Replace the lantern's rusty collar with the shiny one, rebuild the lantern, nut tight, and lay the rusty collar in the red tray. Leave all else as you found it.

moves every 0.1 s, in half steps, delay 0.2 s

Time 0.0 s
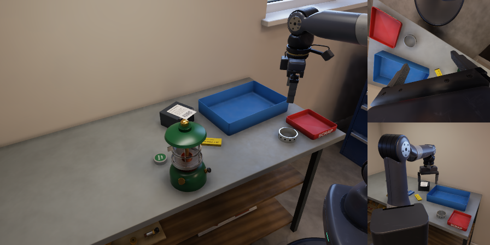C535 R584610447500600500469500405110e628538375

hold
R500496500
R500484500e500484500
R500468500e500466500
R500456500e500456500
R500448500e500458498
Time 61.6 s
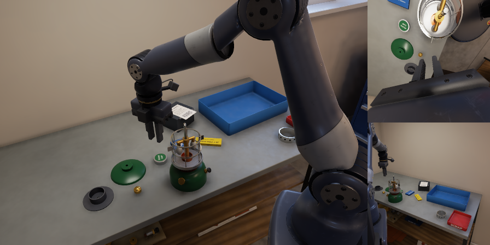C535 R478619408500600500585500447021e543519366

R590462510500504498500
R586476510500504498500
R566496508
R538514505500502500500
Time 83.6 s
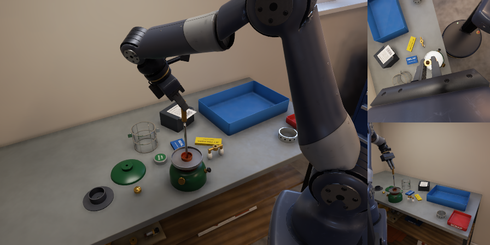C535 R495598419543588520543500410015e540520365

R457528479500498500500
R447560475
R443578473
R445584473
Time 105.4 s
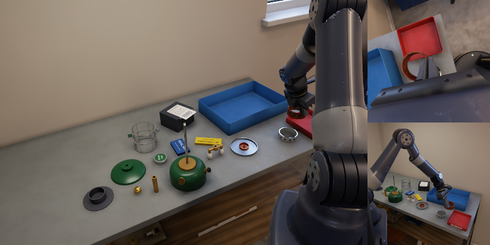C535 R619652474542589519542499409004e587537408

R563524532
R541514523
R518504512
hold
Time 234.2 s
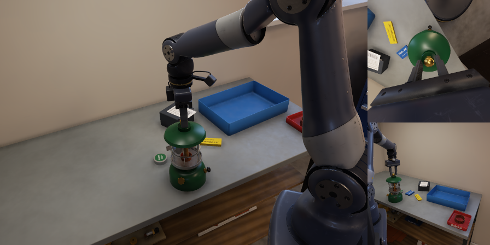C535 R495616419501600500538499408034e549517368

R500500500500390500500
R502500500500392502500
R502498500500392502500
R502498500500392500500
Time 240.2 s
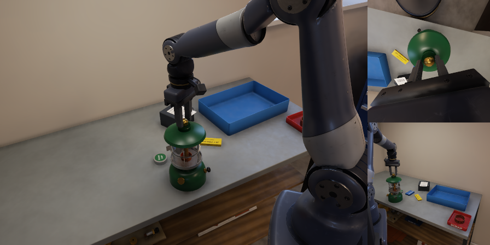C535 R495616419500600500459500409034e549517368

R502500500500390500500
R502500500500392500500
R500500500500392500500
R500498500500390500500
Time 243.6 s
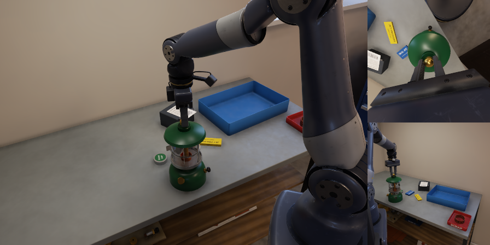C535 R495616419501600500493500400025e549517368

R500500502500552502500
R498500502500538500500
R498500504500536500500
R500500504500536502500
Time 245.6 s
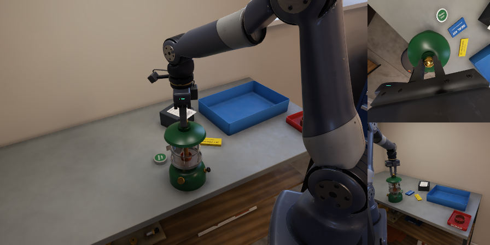C535 R494616419499600500519500598025e550517368

hold
hold
hold
R502500500500500500500
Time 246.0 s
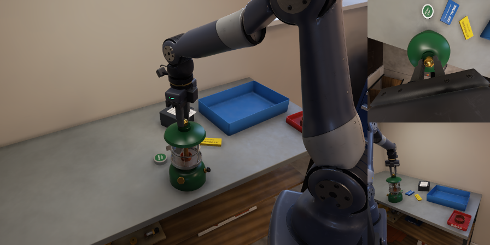C535 R494616419500600500547500588025e549517368

hold
hold
hold
R502500500500500500500
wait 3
R504500500500498500510
R504500502500488500500
R504500502500450500500
R502500500500412500500
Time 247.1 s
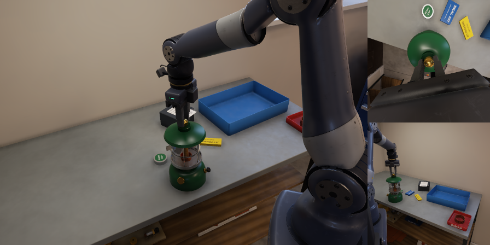C535 R494616420500600500544500590034e549517368

R502500500500396500500
R502498500500392500500
R500498500500392500500
R500500498500392500500
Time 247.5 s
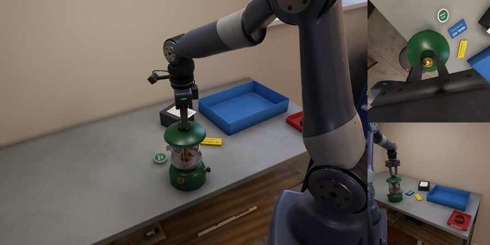C535 R495616420500600500473500596035e549517368

R500500498500392500500
R502498500500392502500
R502498500500392502500
R502500500500390500500
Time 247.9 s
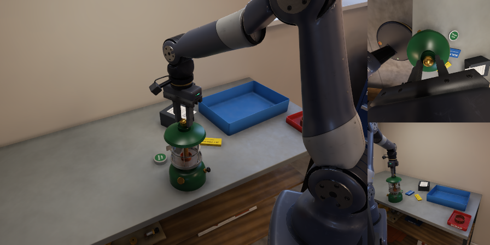C535 R494616419499600500412500547035e549517368

R500500500502392500500
R500500500500392500500
R502498500500394500500
R502500500500392500500
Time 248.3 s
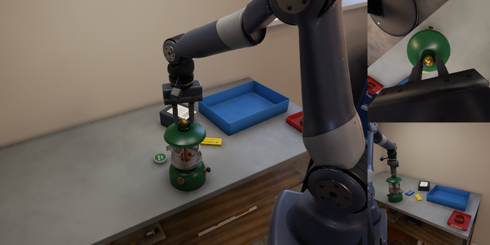C535 R494616419500600499406500467035e549517368

R502500500500392500500
R502500500500394500500
R502498500500390500500
R502498500500392500500
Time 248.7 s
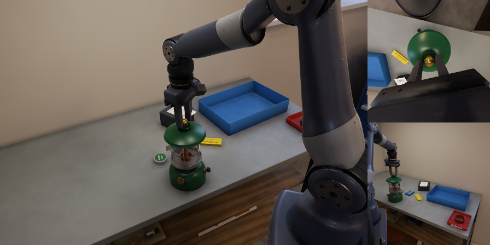C535 R495616420500600499459499409035e549517368

R500498500500392500500
R500500498500392500500
R502500498500392500500
R502500500500392500500
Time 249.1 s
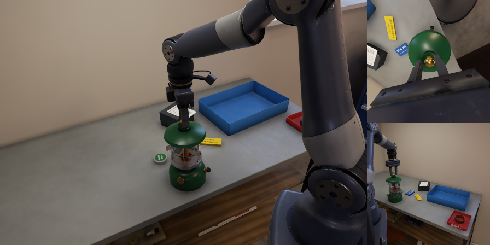C535 R494616420501600500538499408035e549517368

R502498500500392502500
R500498500500390502500
R502498500500394500500
R502500500502394500500
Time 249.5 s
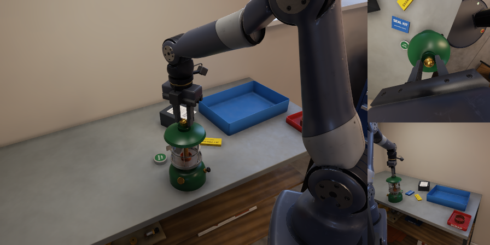C535 R495616420500600500594500465035e549517368

R500500500500390500500
R500500500500398500466
R500500500500434500500
R502498500500472500500
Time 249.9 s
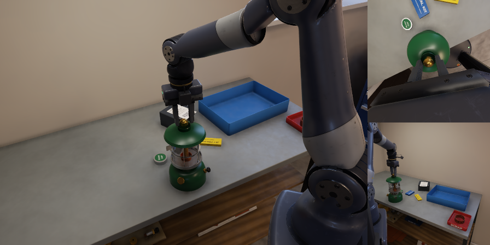C535 R494616420501600500591499541032e549517368

hold
hold
hold
hold
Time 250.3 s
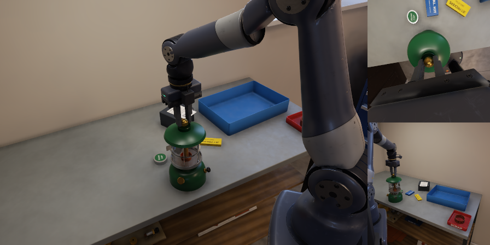C535 R494616420501600500585499553025e549517368

R504498500500546500500
R504498500500592500500
R504498500500608500500
R502498500500610500500
R502498500500608500500
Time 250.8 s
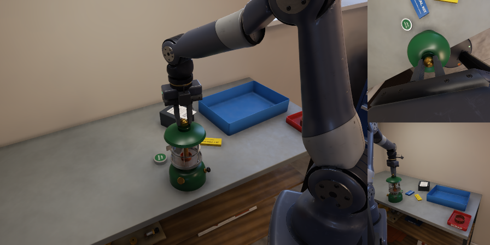C535 R494616420501600500600499501025e549517368

R502498500500612500500
R500498500500610500500
R500498500500608500500
R500498500500608500500
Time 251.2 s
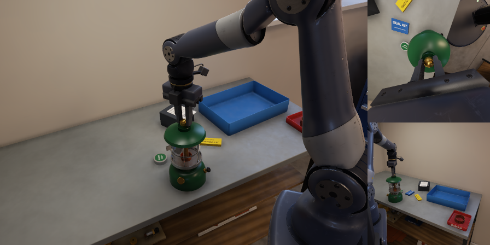C535 R495616419501600500561499421025e549517368

R500498500500608500500
R500498502500610500500
R498498502500608500500
R498498502500608500500
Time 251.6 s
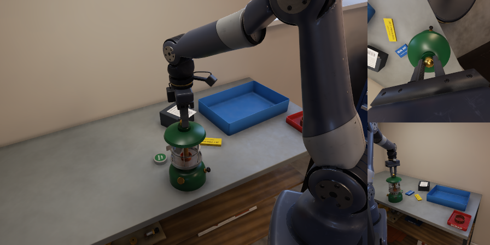C535 R495616419500600499494499400025e549517368

R500500502500604500500
R502498502500582500500
R502498502500554500500
R502500500500486500500
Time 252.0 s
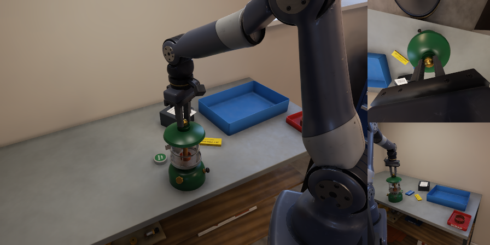C535 R494616419500600499430500429025e549517368

hold
hold
hold
hold
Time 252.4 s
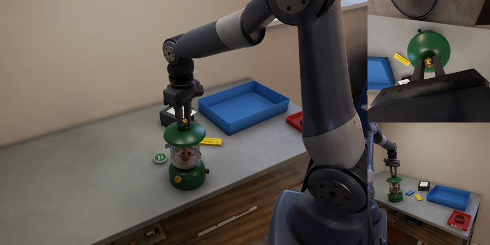C535 R494616420500600499434500425025e549517368

R500500498500544500500
R500500498500582500500
R502500498500564500500
R502498498500524500500
hold
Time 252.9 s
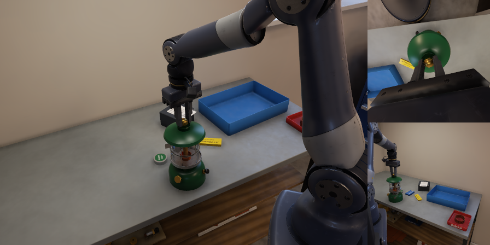C535 R494616419500600500411500455025e549517368

hold
R502498500500524500500
R502498500500542500500
R500498500500532500500
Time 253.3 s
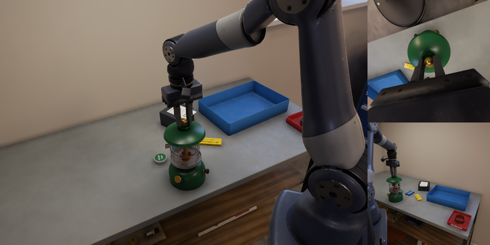C535 R494616419500600500409500459025e549517368

hold
hold
R502500500500502500521
hold
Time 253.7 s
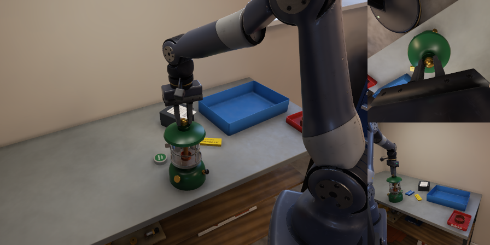C535 R494616419500600500403500476025e549517368

hold
R500498500
hold
hold
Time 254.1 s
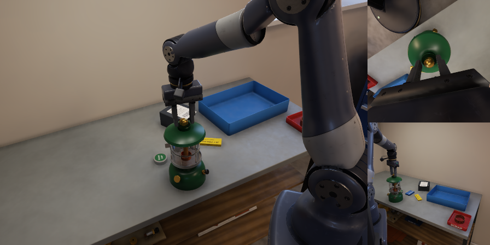C535 R495617419500600500403500477046e549517368

R502498500
R502486500
R502468498
R506444496
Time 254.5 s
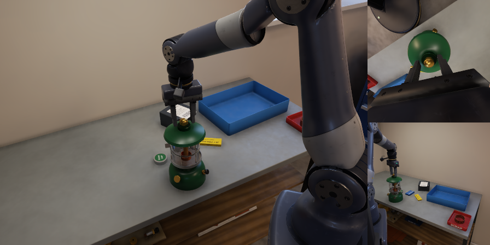C535 R494615419500600500403500477046e549517368

R512428490
R527432475
R543446459
R559464445
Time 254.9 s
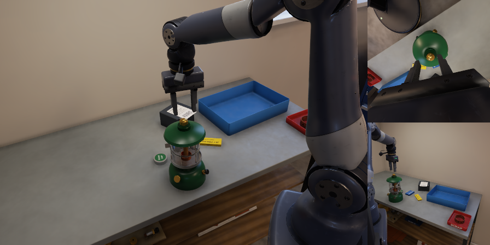C535 R497602417500600500403500477046e556514362

R563480442
R551490453
R531496471
R514500488
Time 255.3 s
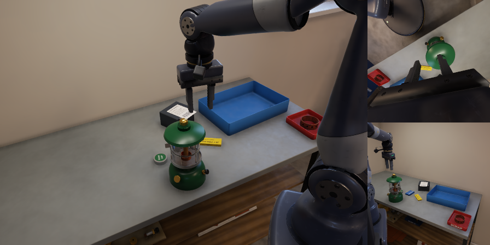C535 R509597406500600500403500477046e568510351

R504500496
hold
hold
hold
hold
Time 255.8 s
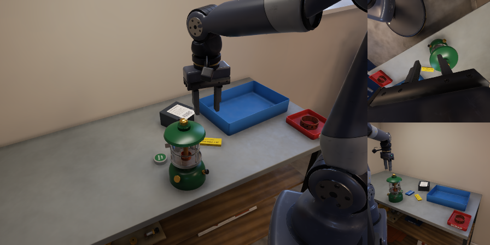C535 R511597404500600500403500477046e570510349

hold
R500500502
hold
hold
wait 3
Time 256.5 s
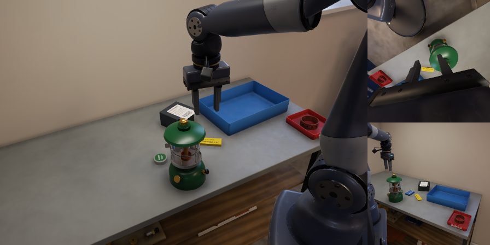C535 R511597404500600500403500477046e569510349

hold
hold
hold
hold
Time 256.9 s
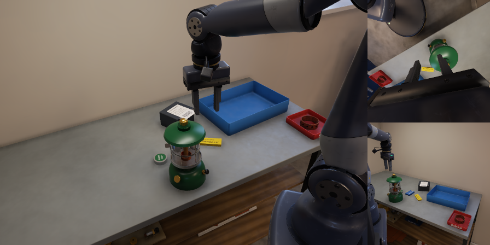C535 R511597404500600500403500477046e569510349

hold
hold
hold
hold
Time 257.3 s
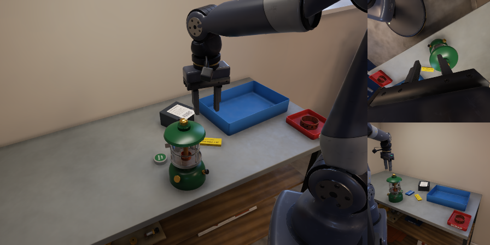C535 R511597404500600500403500477046e569510349

done
